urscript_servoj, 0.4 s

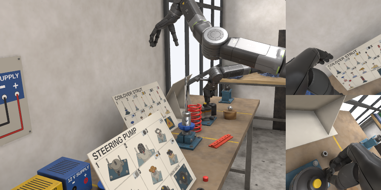R joints 67 53 -77 93 39 -90 100, 526 -380 109, 0 1 -100, 53 -85 -1, 4, tips 14 33 124, 16 59 125, 7 45 63, -10 43 56, -22 42 51. L joints 105 3 -50 51 46 -101 35, 614 47 501, 0 0 -100, -100 0 0, 96, tips 15 12 123, 21 -106 124, 4 -106 125, -13 -107 122, -28 -104 102. Torso joints 320. Base. Camera 78 1254 567, 47 -85 -23, -88 -48 -5
servoj([1.1775, 0.9305, -1.3452, 1.6310, 0.6823, -1.5643, 1.7369]) # right
rq_move(244) # right
set_thumb([0.014, 0.033, 0.124]) # right
set_index([0.016, 0.059, 0.125]) # right
set_middle([0.007, 0.045, 0.063]) # right
set_ring([-0.010, 0.043, 0.056]) # right
set_little([-0.022, 0.042, 0.051]) # right
servoj([1.8244, 0.0483, -0.8694, 0.8912, 0.8103, -1.7681, 0.6123]) # left
rq_move(0) # left
set_thumb([0.015, 0.012, 0.123]) # left
set_index([0.021, -0.106, 0.124]) # left
set_middle([0.004, -0.106, 0.125]) # left
set_ring([-0.013, -0.107, 0.122]) # left
set_little([-0.028, -0.104, 0.102]) # left
set_torso([0.320])
set_base([0.000, 0.000, 0.0000])

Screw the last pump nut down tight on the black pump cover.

servoj([1.1905, 0.6967, -1.2590, 1.3045, 0.7555, -1.9452, 2.1919]) # right
rq_move(255) # right
set_thumb([0.015, 0.038, 0.123]) # right
set_index([0.017, 0.055, 0.124]) # right
set_ring([-0.010, 0.044, 0.055]) # right
set_little([-0.022, 0.042, 0.050]) # right
servoj([1.8246, 0.0470, -0.8697, 0.8928, 0.8101, -1.7694, 0.6145]) # left
set_base([0.000, 0.000, -0.0002])
